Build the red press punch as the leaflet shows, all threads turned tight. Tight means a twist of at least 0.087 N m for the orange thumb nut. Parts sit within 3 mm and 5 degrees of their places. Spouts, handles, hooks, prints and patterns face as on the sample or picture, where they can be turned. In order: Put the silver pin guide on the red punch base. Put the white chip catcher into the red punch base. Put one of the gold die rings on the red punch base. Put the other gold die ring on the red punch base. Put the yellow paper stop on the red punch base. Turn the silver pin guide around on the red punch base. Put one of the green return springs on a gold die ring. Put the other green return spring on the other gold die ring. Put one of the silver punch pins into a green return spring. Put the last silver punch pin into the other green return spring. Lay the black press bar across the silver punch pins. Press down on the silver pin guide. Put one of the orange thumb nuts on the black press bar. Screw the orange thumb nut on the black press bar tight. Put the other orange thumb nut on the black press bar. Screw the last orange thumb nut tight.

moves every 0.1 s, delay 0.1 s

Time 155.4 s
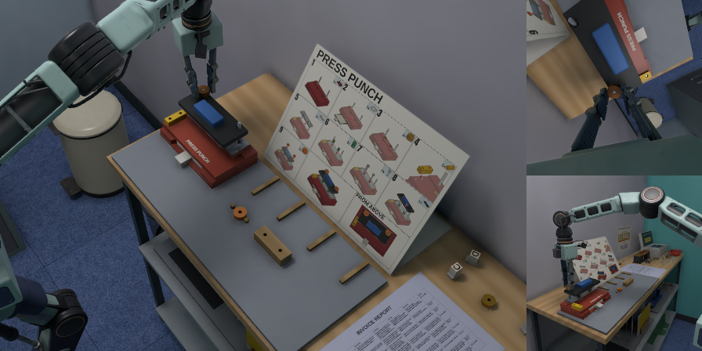C550 R466750525500600500406500467029e430666446

R500500500500507500500
R500500500500503500506
hold
hold
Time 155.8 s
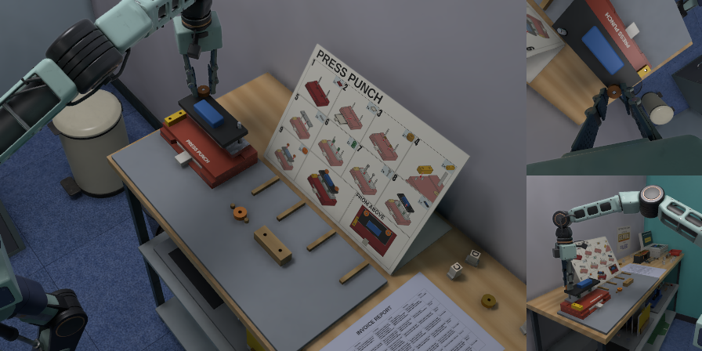C550 R466750525500600501403500475033e430665446

hold
hold
hold
R501491498500497500500
R501483495500493500500
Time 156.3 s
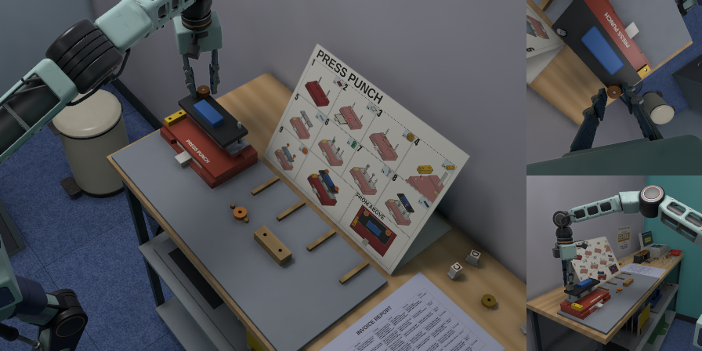C550 R466749525500600501403500474035e430665446

R503482489500485500500
R505487483500477500511
R507491481500473500500
R506493481500472500500
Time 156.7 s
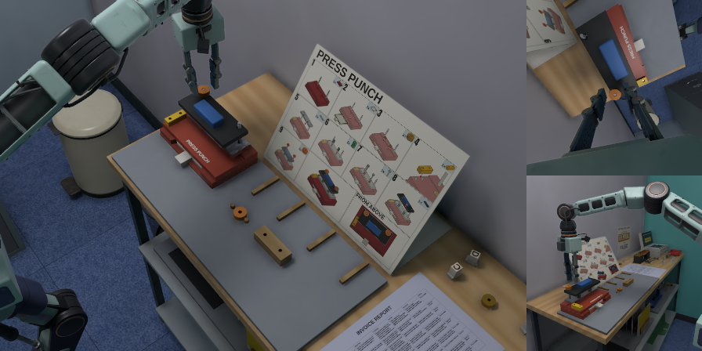C550 R468743518500600501416501446047e431661439

R506495482499472500500
R507496480499472500500
R506497480500472500500
R506498481500472500500
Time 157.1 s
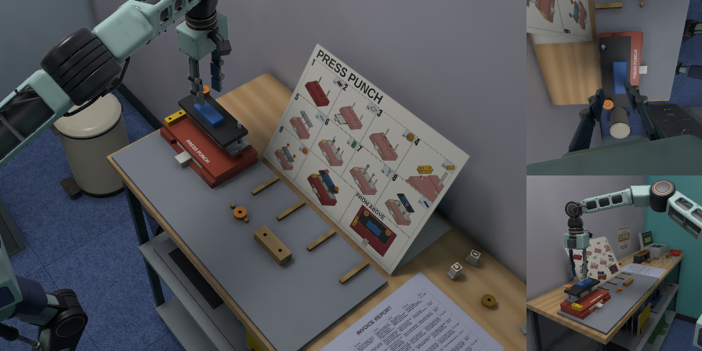C550 R471741510500600501446501416046e433659431

R506498481500472500500
R506499481500473500500e507502481
R506499481500473500500
R506499481499472500500
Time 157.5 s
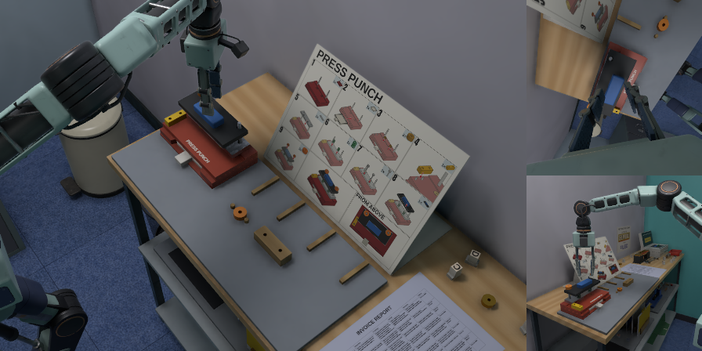C550 R473740502501600501485501401046e435660423

R506499481499472500500
R506500481500472500500
R507500481500472500500
R506500481500473500500
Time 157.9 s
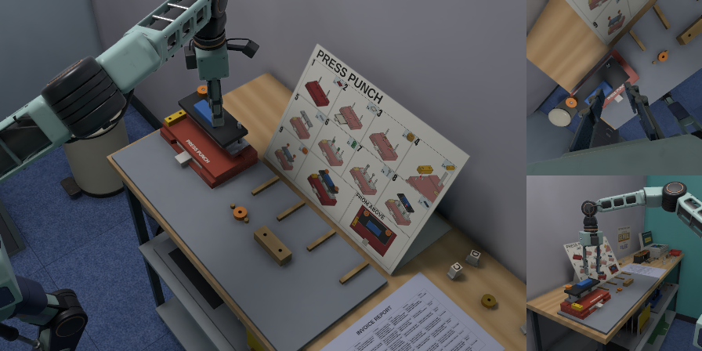C550 R476740493501600500528500404046e437660415

R506500481500472500500
R506500481500472500500
R506501481499472500500
R506501481499473500500
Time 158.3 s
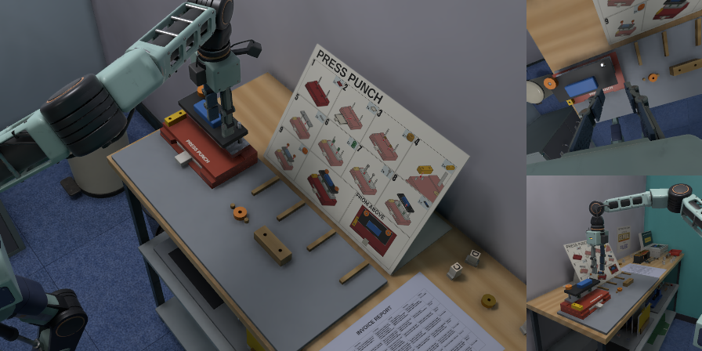C550 R479740485501600500565499424046e438661407

R506501481500472501500e505508482
R506502480500472500500e505509481
R506504480500472500500
R506504481499472500500
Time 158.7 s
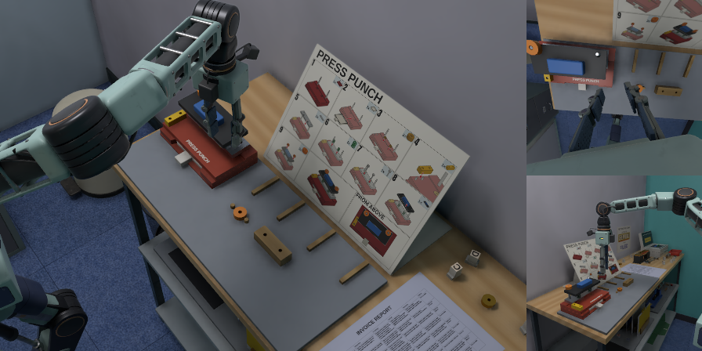C550 R482741476501600501591499458046e440664399

R506504481499472500500
R506505481500472500500
R506507481500473500500
R506508481500472500500
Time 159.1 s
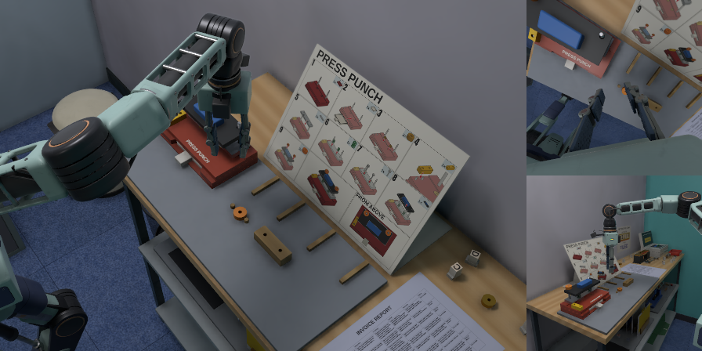C550 R484744468501600500600499499046e440668391

R506510481500472500500
R506513481499472500500
R506517481499472500500e504517484
R506522482500473500500
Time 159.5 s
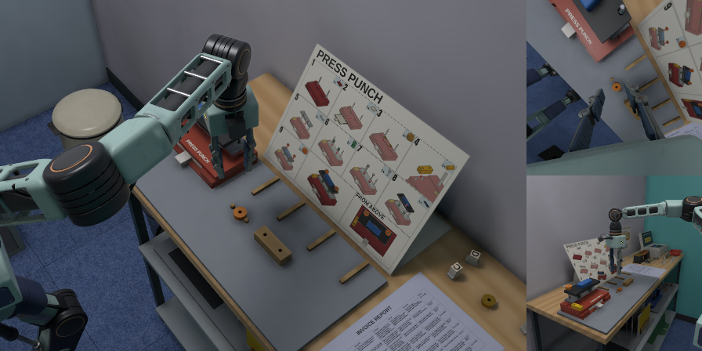C550 R487749459501600500592499540046e442673384

R506530483500476500500
R504535488500482500500
R502532493500490500500
R501524497500496500500
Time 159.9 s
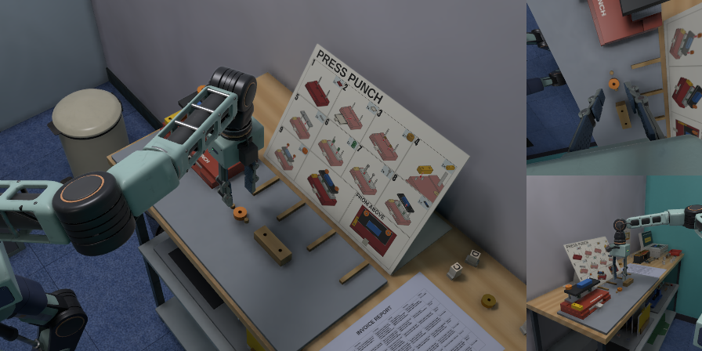C550 R489763454501600500577499564046e443681379

R500514499
R499507501
R500502500
hold
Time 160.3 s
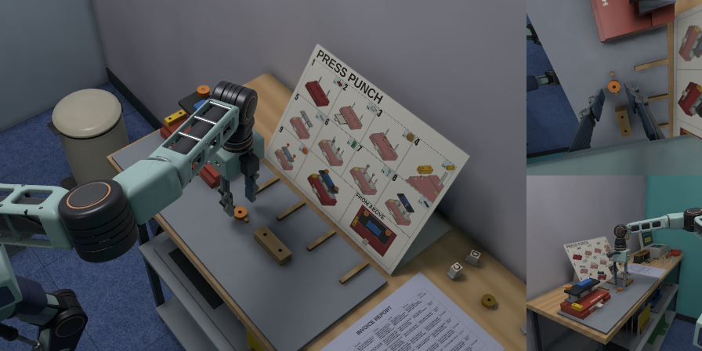C550 R489767454501600500576499565046e444683379

hold
R500500500
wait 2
R500507500
R500514500
R500517500
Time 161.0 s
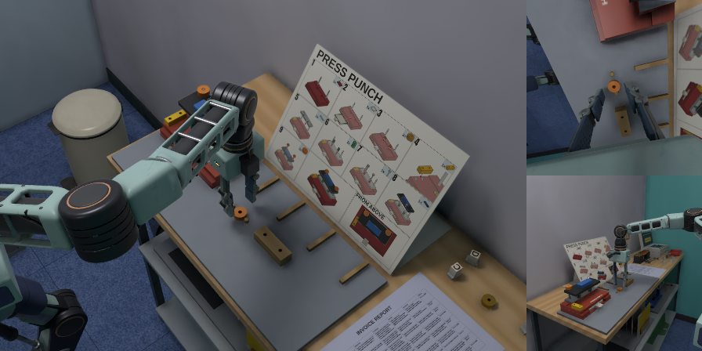C550 R489769453501600500576499564046e444684379

R500515501
R500511500
R500507500
R500504500
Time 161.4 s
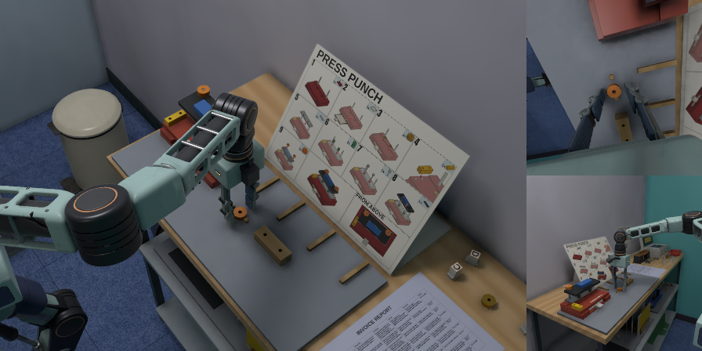C550 R489775453501600500577499564046e445687380

hold
hold
R500499500500500500479
Re500502499
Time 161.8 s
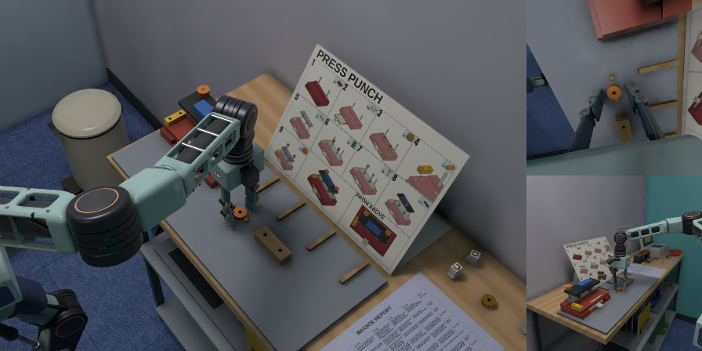C550 R489776454501600500576499564046e445687380

R500500500
hold
hold
hold
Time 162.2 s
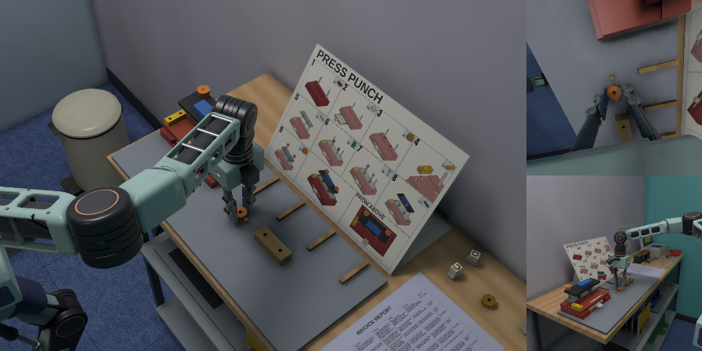C550 R489775454501600500576499564028e445688379

R500493500499500500496
R500484500
R500473503500498500500
R500465507500495500500
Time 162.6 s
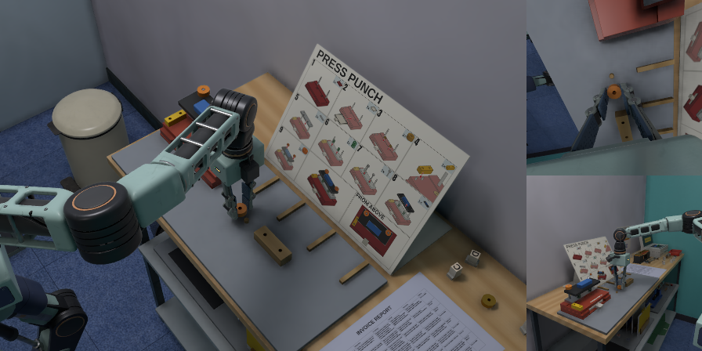C550 R489769454501600500576499565028e444684380

R500461517500489500500e499486512
R499462526500483500500e503491520
R499467533500479500500
R499475537500476500500
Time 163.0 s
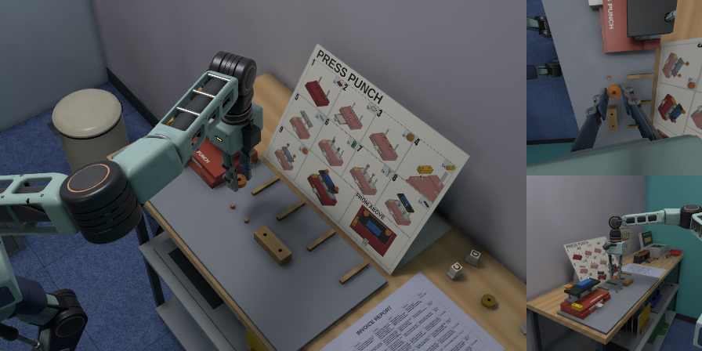C550 R488753464501600500559499581028e445679388

R499483539500475500500
R500489538500475500500
R500491538500475499500
R499492538500474499500
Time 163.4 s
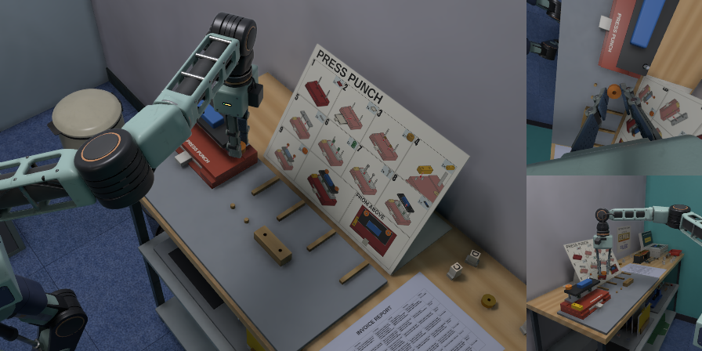C550 R488746481501600500524500597028e447680404

R498493537500475500500
R499495534501478500500
R500500526501483499500
R500503517500488499500
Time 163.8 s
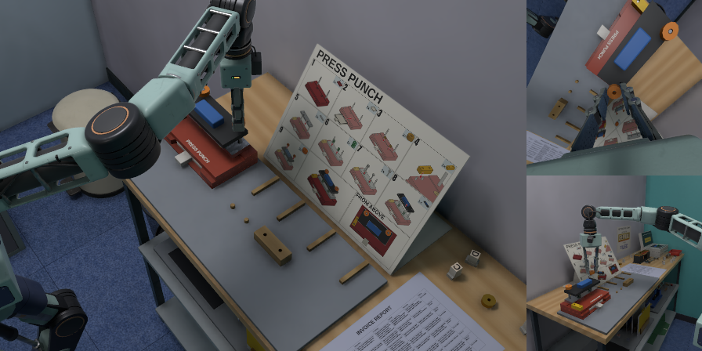C550 R488745496501600500491500600028e447682418

R500504508
R500504503501499500500
hold
hold
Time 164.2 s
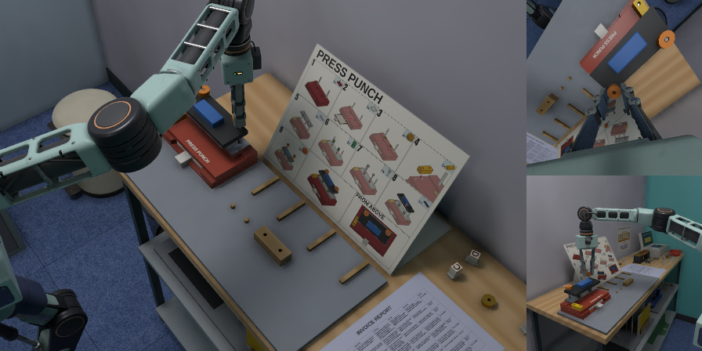C550 R488746498501600501486499599028e447683419

hold
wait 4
R500502499
R500504499
R500505499
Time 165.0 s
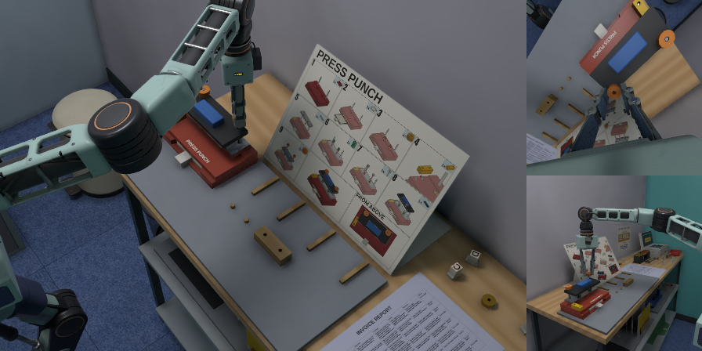C550 R488747498501600501486499599028e447683419

R499505500
R499506500
R500506500
R500504500
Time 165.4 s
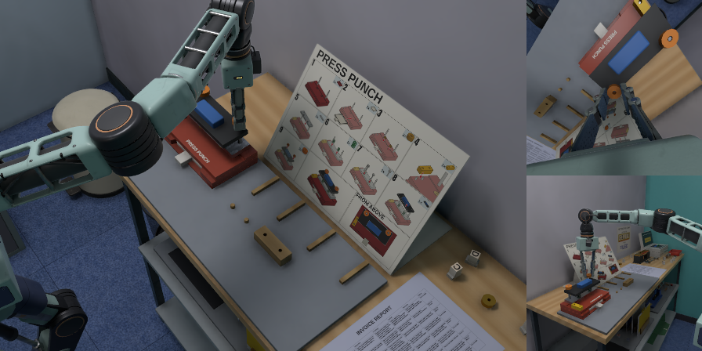C550 R488749498501600501486499599028e448684419

hold
hold
R500501500500524501500e500501502
R501501500500548501500
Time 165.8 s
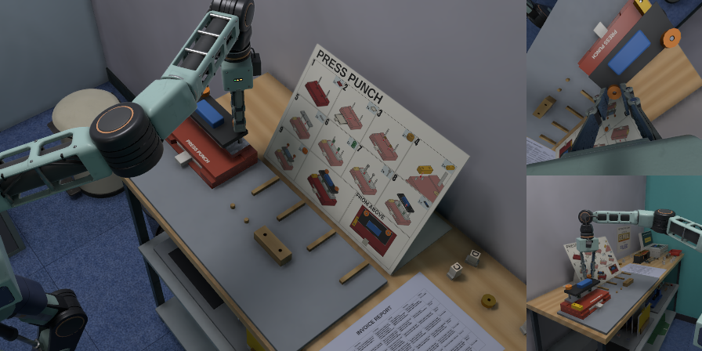C550 R487749497501600501490499600027e448684419

R500501500500557500500
R500501500500557500500
R500501500500558500500e499496502
R500501500500558500500
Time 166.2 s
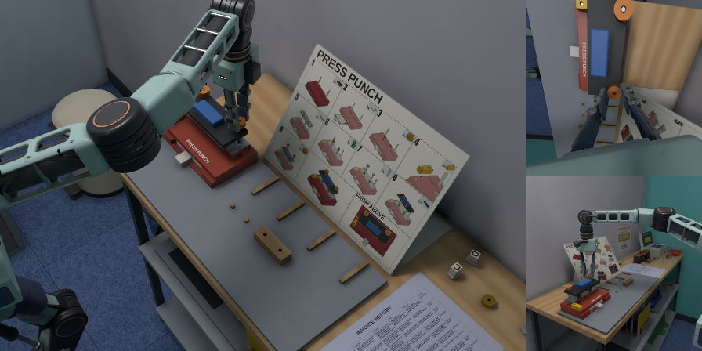C550 R488749498501600500568499573027e447681420

R500501499500558500500
R500501499500558500500
R500501499500558500500
R500501499500558501500
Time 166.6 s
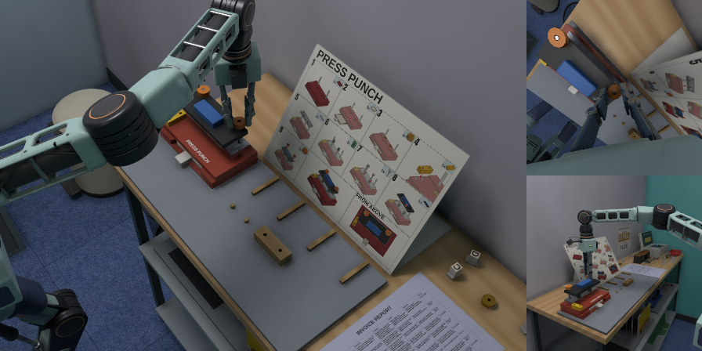C550 R488749498501600500600499495027e445678421

R500500499500558501500
R499500499499558500500
R499500499499557500500e497494503
R499500499500558501500
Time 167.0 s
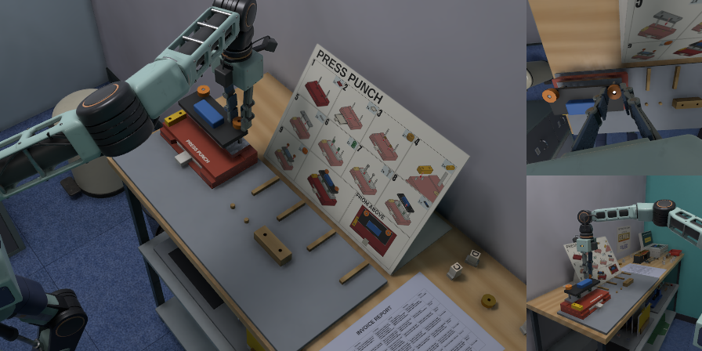C550 R488750498501600500560499420027e444674422

R499500499500558501500
R499500500499558500500
R499500500499558500500
R499500500500559500500
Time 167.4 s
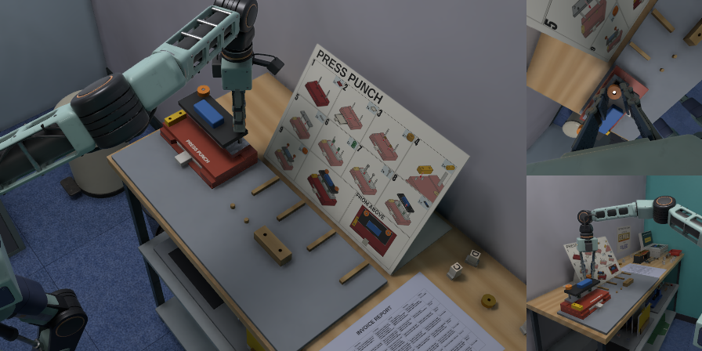C550 R488750498500600500477500403027e442670423

R499500500500558501500
R499500500500557501500
R499500500500557500500e496493504
R499500501500558500500
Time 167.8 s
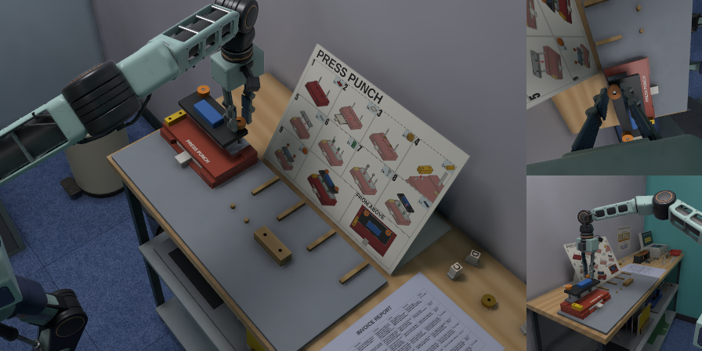C550 R488750497500600501411501455027e439666425

R499500501500558500500
R499500501500554500508
R500500501500534500500
hold
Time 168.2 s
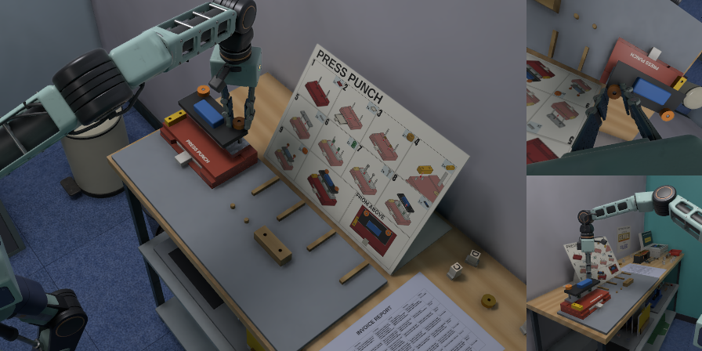C550 R488750498501600501406500533032e436663427

R501500499
R500500499500496500500
R500500500500476500500
R500500500500454500500
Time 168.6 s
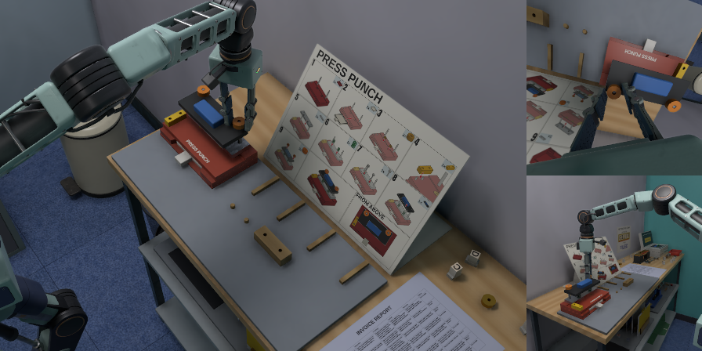C550 R488750498501600501405501531035e437663427

R500500500500444500500
R500501500500443500500
R500501500500443500500
R500500499500442500500
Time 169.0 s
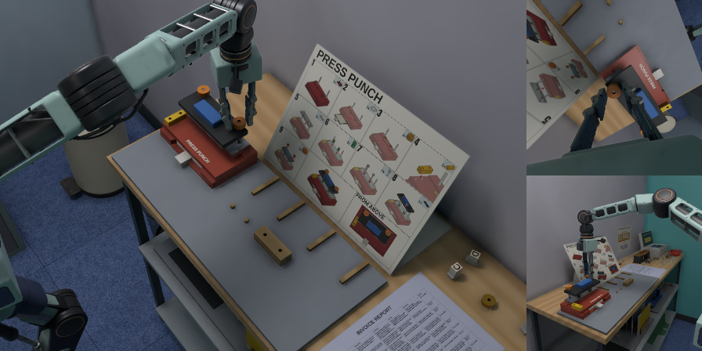C550 R488750498500600501413501451035e440667425

R500500500500443500500e507512495
R500500500500443500500
R501501500500443500500
R500500500500443499500
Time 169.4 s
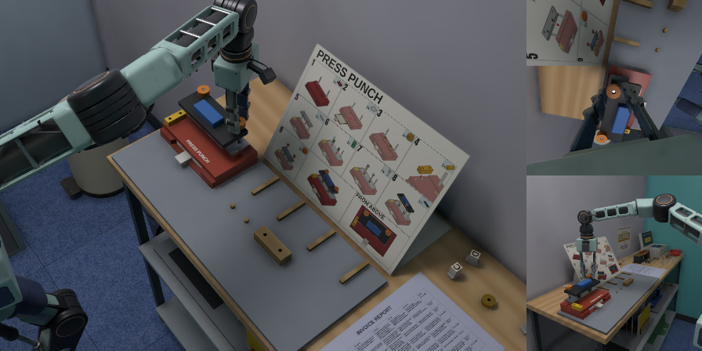C550 R488750497500600500481500402035e443672423

R500500500500443499500
R500500500500443500500
R500501500500442500500
R500501500500443500500
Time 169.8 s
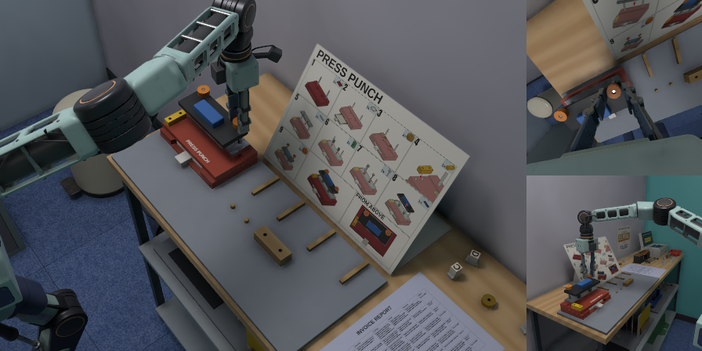C550 R488750498500600500563500423035e444675421

R500500500500443500500e505511497
R500500501500443500500
R500501500500443500500
R500500501500443500500
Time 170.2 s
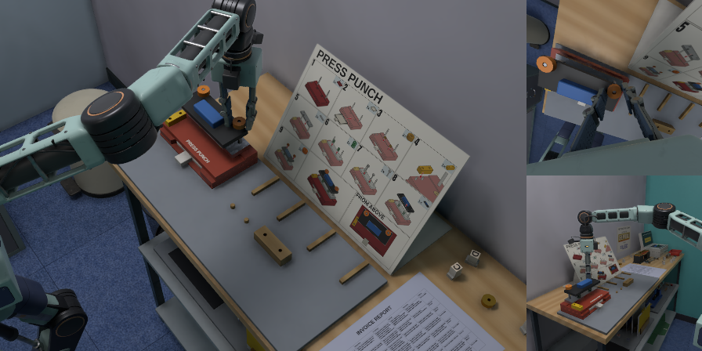C550 R488750498501600500600499497035e446679420

R500500500500442500500
R500500500500443500500
R500500500500443500500
R500500500500442500500e503510498
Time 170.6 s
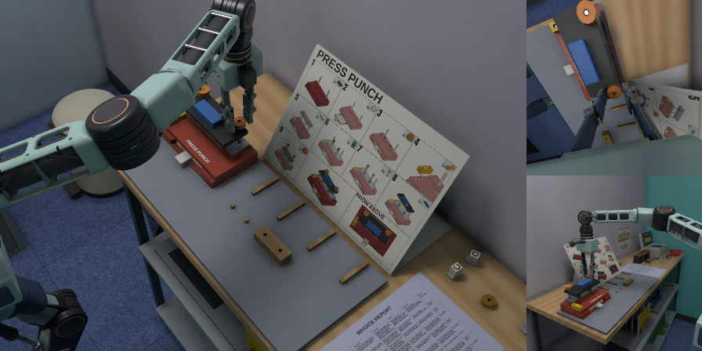C550 R488750498501600500567499574035e447682420

R500501500500442499500
R500501500500443500500
R499500501500443500500
R500500500500442500500
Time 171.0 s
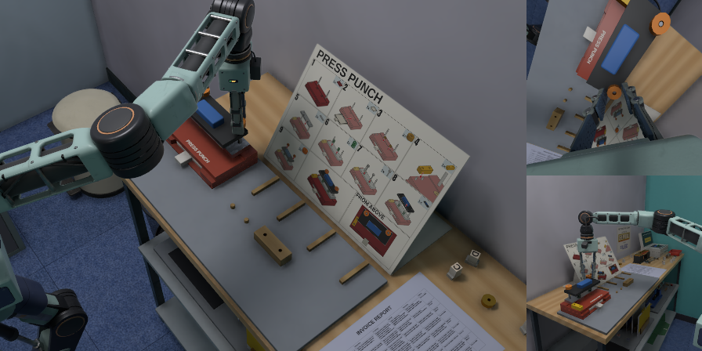C550 R488750498501600501487499599035e448686419

R500500500500442500500
R500500500500446500491
R500501500500466500500
R500500500500488500500
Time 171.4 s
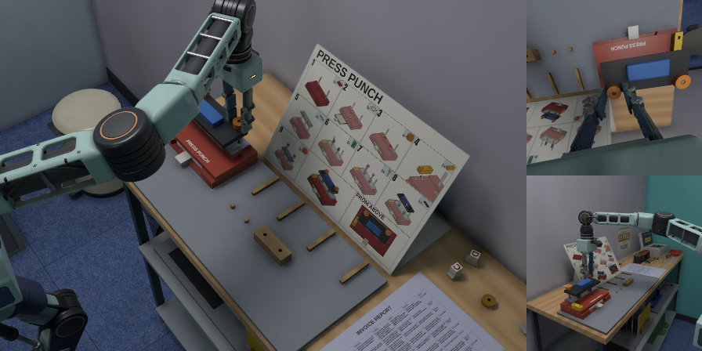C550 R488750498500600501419500559032e449687419

hold
hold
R499500501500500500496
hold
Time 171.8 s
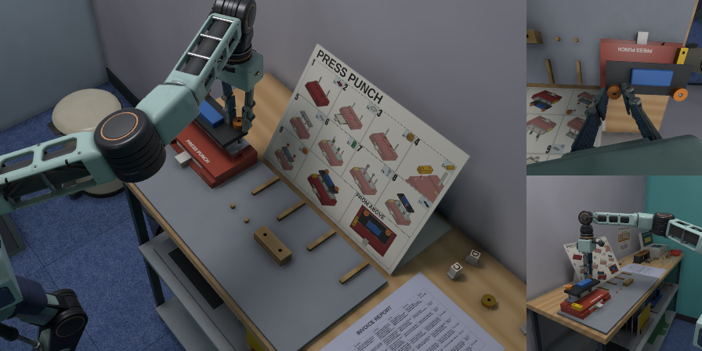C550 R488750497500600501417500555029e448687419

hold
R500500500500524500500e501501501
R500500501500549500500
R500500501500557500500
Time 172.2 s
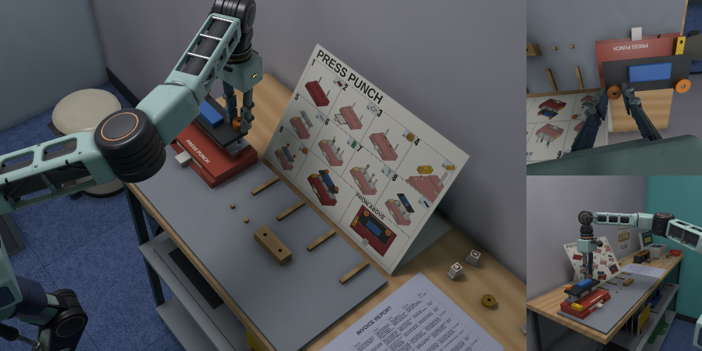C550 R488750497500600501441500581029e448687419

R500500501500558500500
R500500500500558500500
R500500500500557500500e499495501
R500500500500556500500
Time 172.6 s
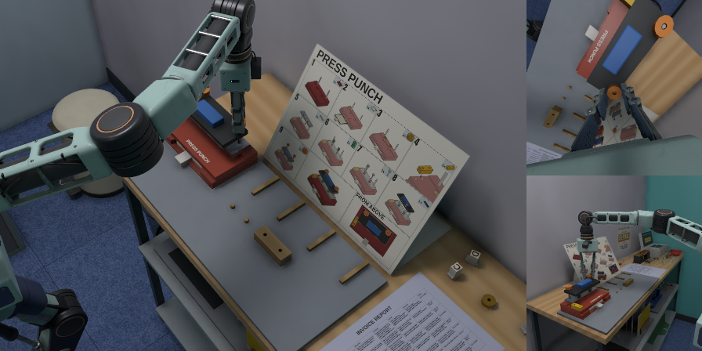C550 R488750498501600500524499597029e448684419

R500500500500557500500
R500500500500558500500
R500500500500557500500
R500500500500557500500e498495502
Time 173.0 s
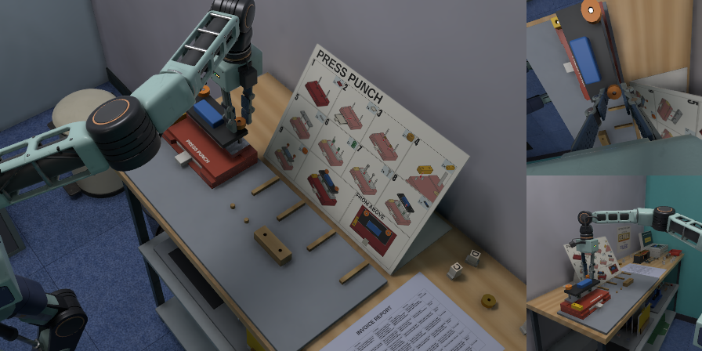C550 R488750498501600500589499545029e446681420

R500500500500558500500
R500500499500558500500
R500500499500557500500
R500500499500557500500
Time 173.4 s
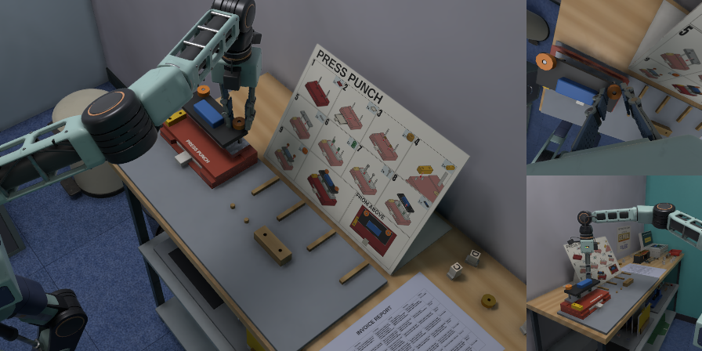C550 R488750498501600500592499460029e445677421

R500500499500557500500
R499500499500557500500e497494502
R499500499500557501500
R499500500500557501500
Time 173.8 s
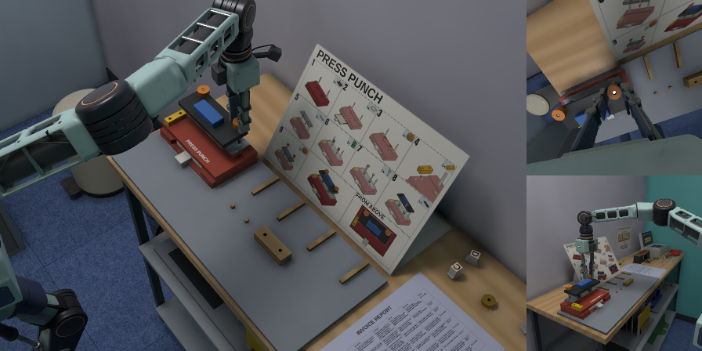C550 R488750498500600500530500405029e444674422

R499500500500558500500
R499500500500558500500
R499500500500558500500
R499500500500557500500
